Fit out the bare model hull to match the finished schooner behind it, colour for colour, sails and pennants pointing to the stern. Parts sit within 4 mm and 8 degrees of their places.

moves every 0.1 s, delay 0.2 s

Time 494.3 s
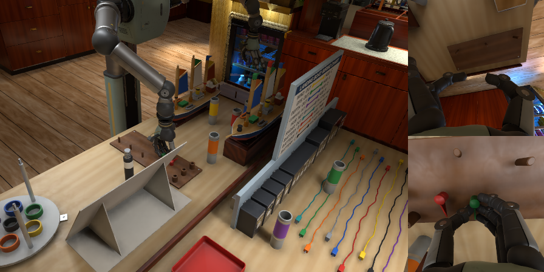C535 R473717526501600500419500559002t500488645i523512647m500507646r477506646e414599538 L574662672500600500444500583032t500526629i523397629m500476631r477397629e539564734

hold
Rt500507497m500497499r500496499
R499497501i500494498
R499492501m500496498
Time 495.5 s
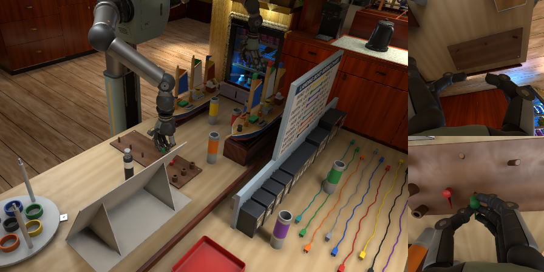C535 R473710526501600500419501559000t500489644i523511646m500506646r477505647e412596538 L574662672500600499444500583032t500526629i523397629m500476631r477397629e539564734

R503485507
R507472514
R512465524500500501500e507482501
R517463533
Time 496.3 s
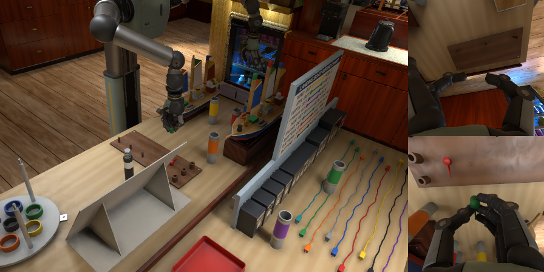C535 R482690542500600501419499559000t500489644i523511646m500506646r477505647e414587538 L574662672500600500444500583032t500526629i523397629m500476631r477397629e538564734

R516464540e524473511
R513463540e521470512
R510462541501500501500e519468514
R506462542e517469515
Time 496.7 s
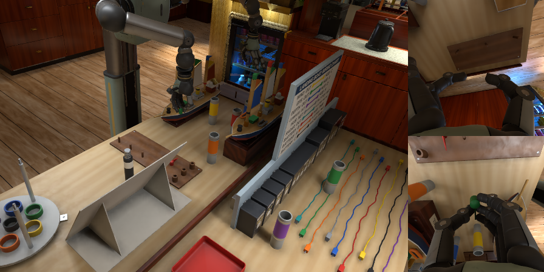C535 R490674559499600501419498559000t500489644i523511646m500506646r477505647e422578542 L574662672500600500444500583032t500526629i523397629m500476631r477397629e538564734

R502463542e513467516
R498463542501500501500e509470515
R494463542e507471516
R492464542e504469517
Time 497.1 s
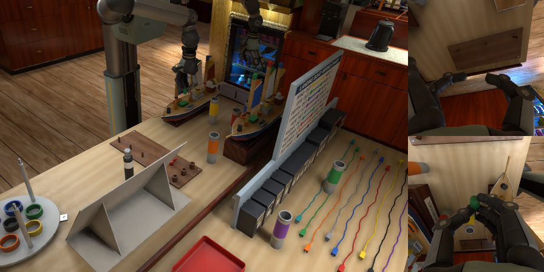C535 R492658577498600502419497559000t500489644i523511646m500506646r477505647e428564548 L574662672500600499444500583032t500526629i523397629m500476631r477397629e538564734

R490464542e503473517
R489466543502500501500e501473518
R488470544e502472521
R488477543e505479518
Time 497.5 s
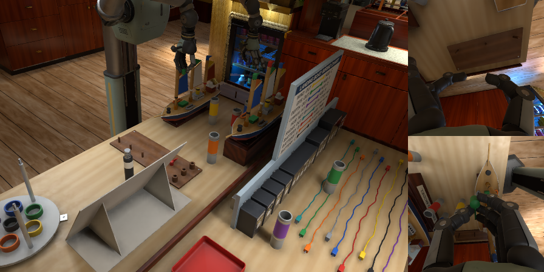C535 R488642595497600502419497559000t500489644i523511646m500506646r477505647e429551555 L574662672500600499444500583032t500526629i523397629m500476631r477397629e538564734

R490495534
R494510522
R497511509
hold
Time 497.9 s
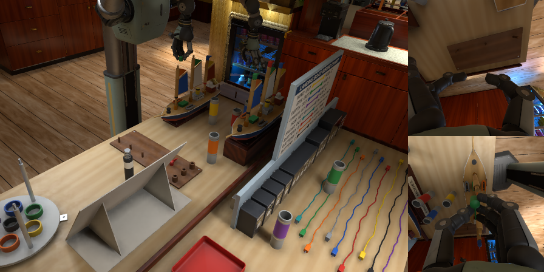C535 R484636612497600503419495559000t500489644i523511646m500506646r477505647e430542562 L574662672500600499444500583032t500526629i523397629m500476631r477397629e538564734

hold
R498499501
hold
hold
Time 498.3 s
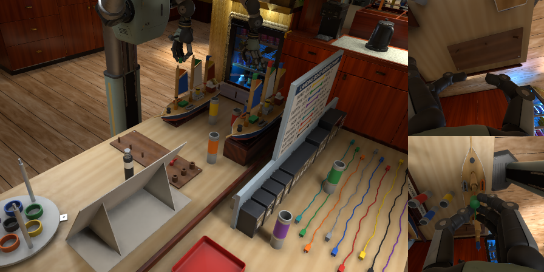C535 R484638613496600504419495559000t500489644i523511646m500506646r477505647e432543562 L574662672500600499444500583032t500526629i523397629m500476631r477397629e538564734

R496501497500500501500
R493502493500499501500
R493502493500499501500
R494502495 L498499500
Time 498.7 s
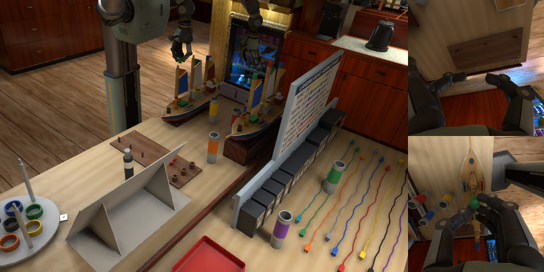C535 R483639612496600504419494559000t500489644i523511646m500506646r477505647e432544562 L574662672500600499444500583032t500526629i523397629m500476631r477397629e538564734

R496502497499500501500
R497502499
R498503500
R498504500
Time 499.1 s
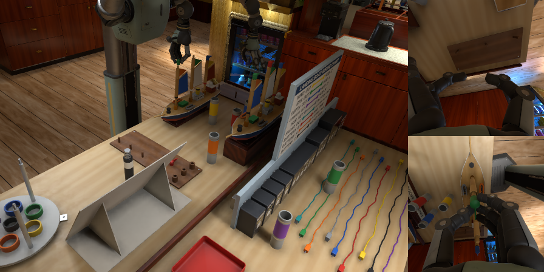C535 R481640610495600503419494558000t500489644i523511646m500506646r477505647e431544560 L574662672500600499444500583032t500526629i523397629m500476631r477397629e538564734

R499505500
R499505500
R498503500
hold
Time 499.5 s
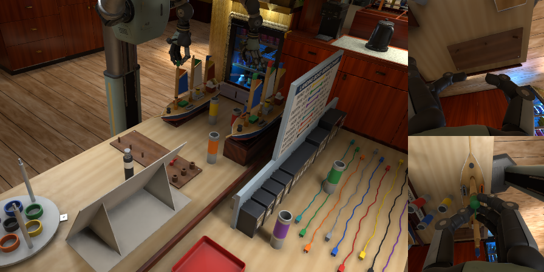C535 R481642610494600503419493558000t500489644i523511646m500506646r477505647e432545560 L574662672500600499444500583032t500526629i523397629m500476631r477397629e538564734

R499500501
hold
hold
hold
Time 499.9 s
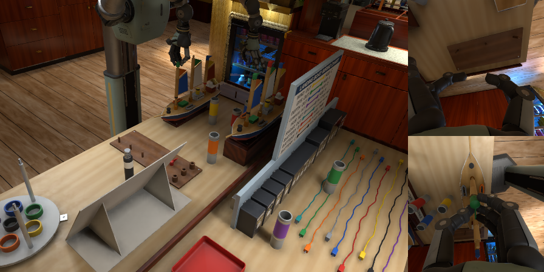C535 R481643610494600503419493558000t500489644i523511646m500506646r477505647e432546560 L574662672500600499444500583032t500526629i523397629m500476631r477397629e538564734

R498499500503500498500
R498499499505500496500
R498503499504500497500
R498507499
R499505500
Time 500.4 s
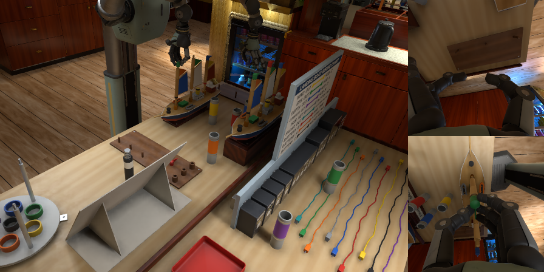C535 R481643610496600506419493558000t500489644i523511646m500506646r477505647e429547557 L574662672500600499444500583032t500526629i523397629m500476631r477397629e538564734

R500501501
hold
hold
Rt500505498i500495498m500498499r500498499
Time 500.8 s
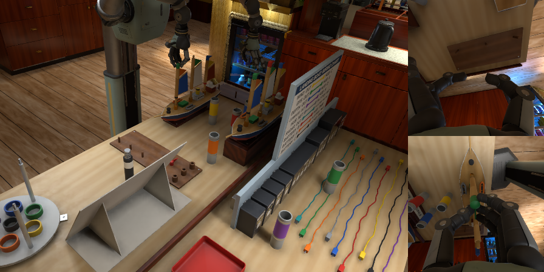C535 R481644609498600508419493558000t500489644i523511646m500506646r477505647e429549556 L574662672500600499444500583032t500526629i523397629m500476631r477397629e538564734

Rt500502500i500498500m500499500r500499500
Rt500499500i500501500m500501500r500501500
hold
Rt500499500i500501500m500501500r500501500
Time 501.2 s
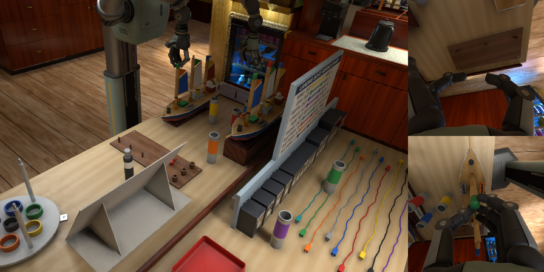C535 R481644609498600508419493558000t500489644i523511646m500506646r477505647e429549556 L574662672500600499444500583032t500526629i523397629m500476631r477397629e538564734

Rt500499500i500501500m500501500r500501500
Rt500497500i500503500m500503500r500503500
Rt500492499i500507499m500508500r500509499
Rt500490500i500509500m500510501r500513500
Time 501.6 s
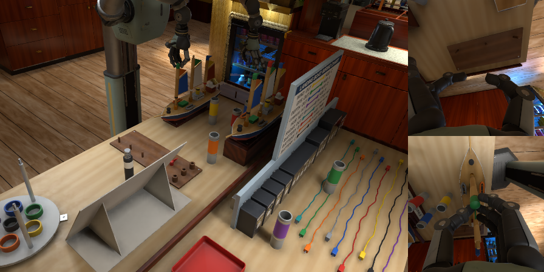C535 R481645609498600508419493558002t500488645i523512647m500508646r477506647e429549556 L574662672500600499444500583032t500526629i523397629m500476631r477397629e538564734

Rt500493500i500506500m500509501
Ri500502500
hold
R499498500i500499500
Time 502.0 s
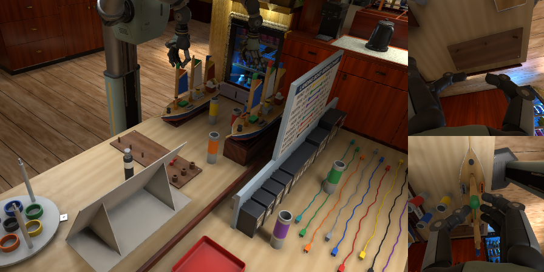C535 R481645609498600508419493558019t500480645i523520647m500516646r477517647e429549556 L574662672500600499444500583032t500526629i523397629m500476631r477397629e538564734

R499493500m500501500
R498487500e495492503
R498483500
R498483501
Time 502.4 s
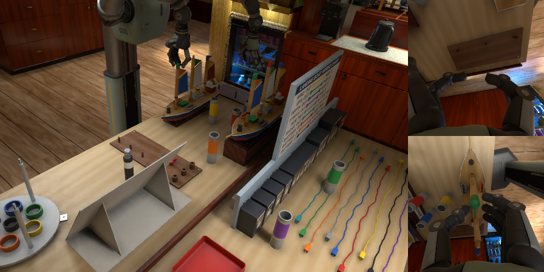C535 R481644609497600508419493558022t500479645i523520646m500519647r477520647e429548556 L574662672500600499444500583032t500526629i523397629m500476631r477397629e538564734

R499489501
hold
hold
hold
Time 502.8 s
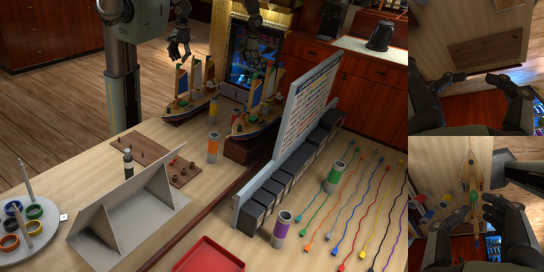C535 R481637610498600508419493558023t500479645i523519647m500519647r477520647e426545557 L574662672500600499444500583032t500526629i523397629m500476631r477397629e538564734

hold
hold
R498500500
R498500500
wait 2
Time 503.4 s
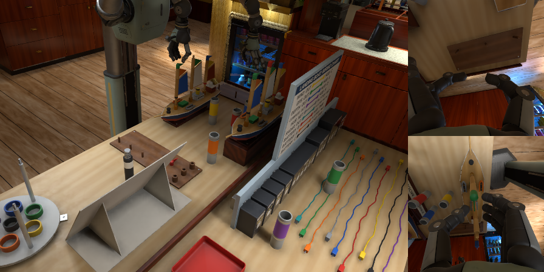C535 R481638609498600508419493558023t500479645i523519647m500519647r477520647e426545557 L574662672500600499444500583032t500526629i523397629m500476631r477397629e538564734

R498491491
R498484480
R498495467
R499512457499500499500
R499523453e489514488
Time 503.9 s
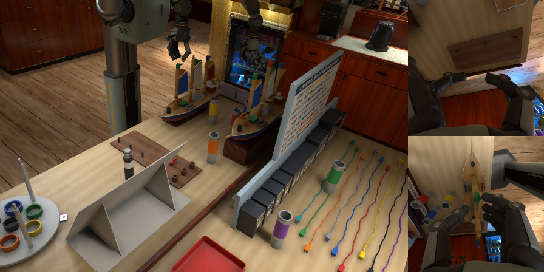C535 R481634605498600508419493558023t500479645i523519647m500519647r477520647e422544556 L574662672499600499444500583032t500526629i523397629m500476631r477397629e538564734

R499527455498500500500
R499529457
R499530457
R499529457498501499500
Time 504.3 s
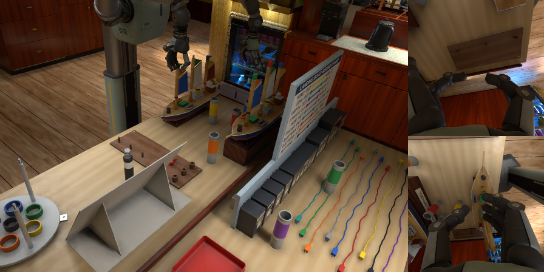C535 R481641588498600508419494558023t500479645i523519647m500519647r477520647e416550551 L574662672500600499444500583032t500526629i523397629m500476631r477397629e538564734

R499529457
R499529458
R499529458498500500500e500522491
R499529457
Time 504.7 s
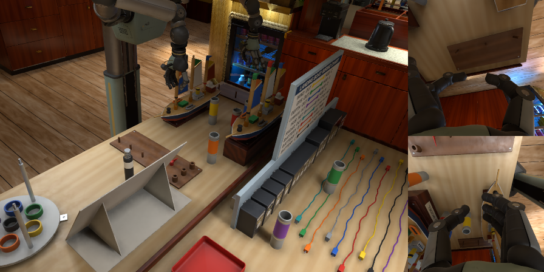C535 R482656566499600506419496559023t500479645i523519647m500519647r477520647e414559545 L574662672500600499444500583032t500526629i523397629m500476631r477397629e538564734

R500530457498501499500e502525492
R500529458e504526493
R499529458e505526494
R499530459498500499500e506527495
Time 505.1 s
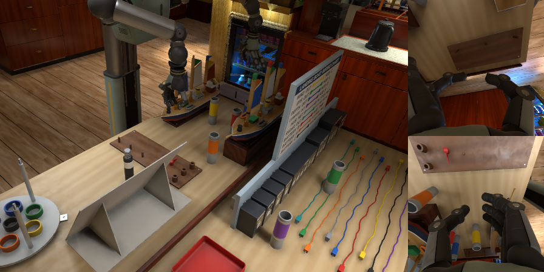C535 R482669547499600504419497559023t500479645i523519647m500519647r477520647e414569542 L574662672500600499444500583032t500526629i523397629m500476631r477397629e538564734

R499533461e508529496
R500537464498501499500e512529498
R500540468e515531500
R500542475498500499500e514532500
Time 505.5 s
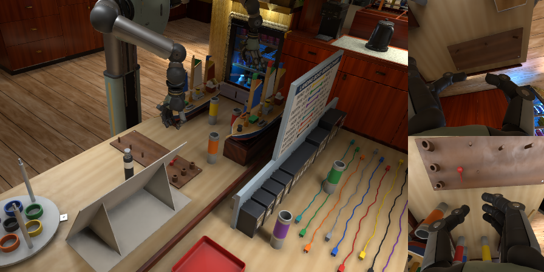C535 R482683529499600503419498559023t500479645i523519647m500519647r477520647e415581539 L574662672500600499444500583032t500526629i523397629m500476631r477397629e538564734

R500542482
R500536490
R500528496
R500515500
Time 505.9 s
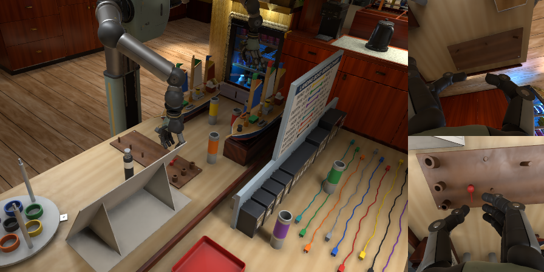C535 R482702516500600501420499560023t500479645i523519647m500519647r477520647e421593540 L574662672500600499444500583032t500526629i523397629m500476631r477397629e538564734

hold
hold
hold
R499499501
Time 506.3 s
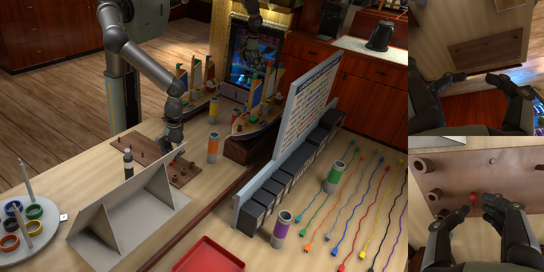C535 R483710515500600501420500560023t500479645i523519647m500519647r477520647e424598541 L574662672500600500444500583032t500526629i523397629m500476631r477397629e538564734

hold
R500499501
hold
hold
hold
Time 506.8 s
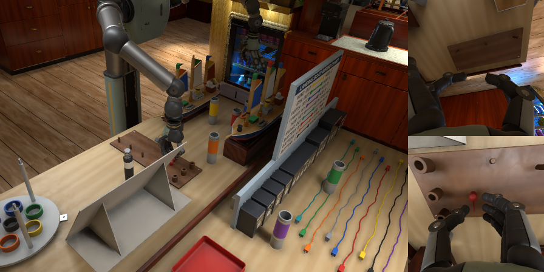C535 R483710515501600501420500560023t500479645i523519647m500519647r477520647e424598541 L574662672500600500444500583032t500526629i523397629m500476631r477397629e538564734

R501507501
R503514500499499501500
R502515500
R501512501
R499506501
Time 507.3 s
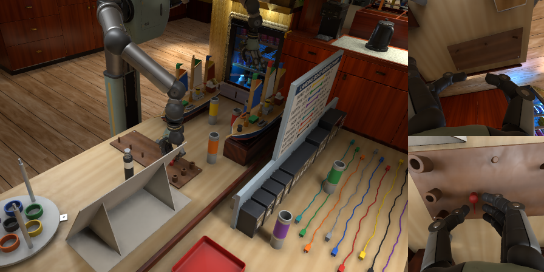C535 R483714515500600500419500559023t500479645i523519647m500519647r477520647e426600542 L574662672500600500444500583032t500526629i523397629m500476631r477397629e538564734

hold
hold
hold
hold
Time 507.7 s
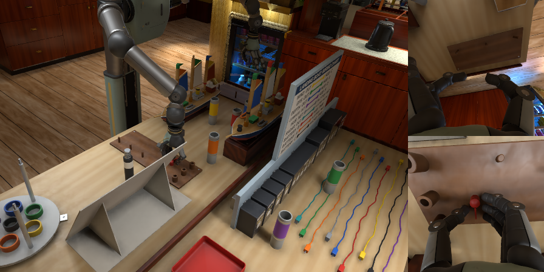C535 R484717515499600500419500559023t500479645i523519647m500519647r477520647e427603542 L574662672500600500444500583032t500526629i523397629m500476631r477397629e538564734

hold
Rt500503500i500497500m500496500r500496500
Rt500504500i500495500m500495500r500494500
Rt500504500m500495500
R499499501t500504500i500495500m500494500r500494500
Rt500504500i500495500m500494500r500494500
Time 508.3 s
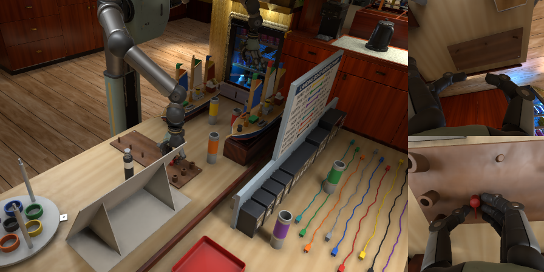C535 R484717515500600500419500559019t500480645i523517647m500517647r477517647e427603542 L574662672500600500444500583032t500526629i523397629m500476631r477397629e538564734

Rt500504500i500495500m500494500r500494500
Rt500504500i500495500m500494499r500494499
Rt500504501i500499500m500494500r500494500
Rt500504501i500500499m500495500r500495500
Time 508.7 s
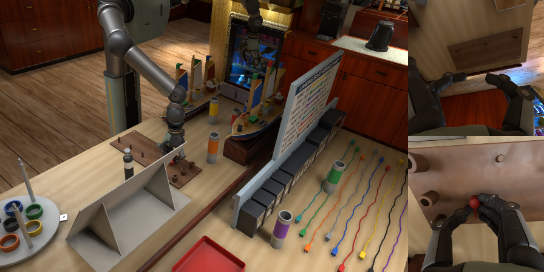C535 R484717515500600500419500559010t500484645i523513647m500511647r477512647e427603542 L574662672500600500444500583032t500526629i523397629m500476631r477397629e538564734

Rt500505500i500501499
Rt500502499i500497499m500499499r500499499
Rt500505497i500495499m500498498r500498498
Rt500507496i500493498m500496497r500496497
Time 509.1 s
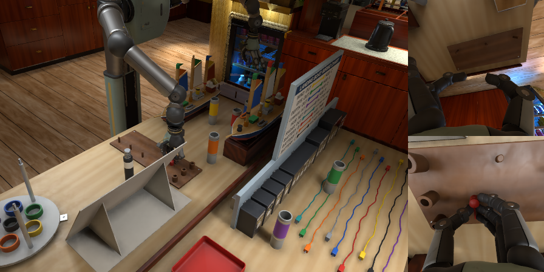C535 R484717515500600500419500559001t500488646i523512647m500506647r477505647e427603542 L574662672500600499444500583032t500526629i523397629m500476631r477397629e538564734

Rt500508496m500495498r500496498
Rt500505498i500495499m500497499r500498500
hold
R499495501
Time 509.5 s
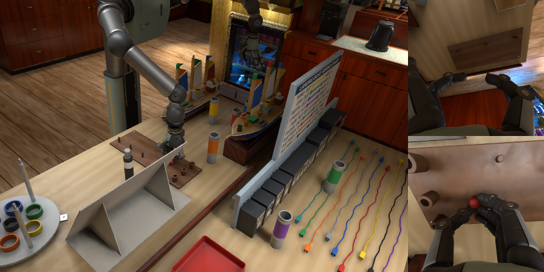C535 R484717515500600500419500559000t500489645i523511647m500506646r477504646e427603542 L574662672500600500444500583032t500526629i523397629m500476631r477397629e539564734

R499488501r500498499
R499483501
R499481501
R499485501
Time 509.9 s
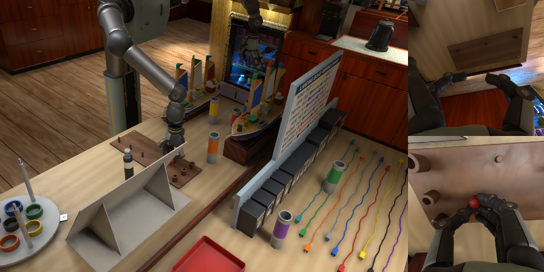C535 R484715515500600500419500559000t500489645i523511647m500506646r477505647e427601542 L574662672500600500444500583032t500526629i523397629m500476631r477397629e539564734

hold
hold
hold
R505490512
